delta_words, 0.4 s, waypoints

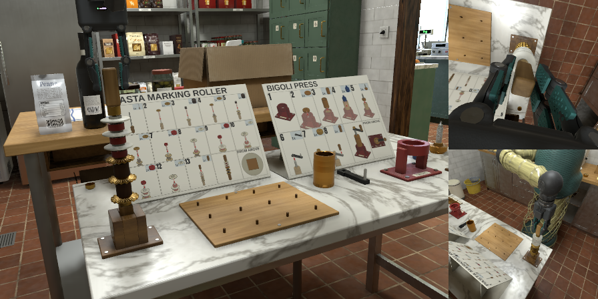R -209 49 684, 0 100 0, -95 0 -30, 35. Camera 373, -1 27 96, 100 4 0

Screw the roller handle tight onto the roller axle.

R near 1 cw 5 close 18
